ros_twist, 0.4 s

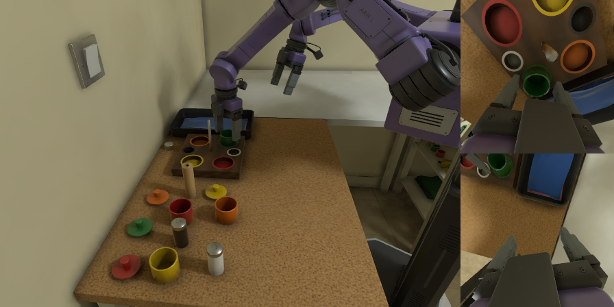R 495 58 163, 17 26 -95, 84 -55 0, 92. L 549 292 68, 0 0 -100, 99 -14 0, 71. Base. Camera 8 932 532, 54 -64 -55, -78 -63 -3

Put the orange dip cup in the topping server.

right_twist: {linear: {x: 0.000, y: 0.000, z: 0.000}, angular: {x: 0.00, y: 0.00, z: 0.00}}
right_gripper: {position: 0.092}
left_twist: {linear: {x: -0.075, y: 0.035, z: 0.073}, angular: {x: 0.00, y: 0.00, z: -0.22}}
left_gripper: {position: 0.071}
cmd_vel: {linear: {x: 0.000, y: 0.000}, angular: {z: 0.000}}
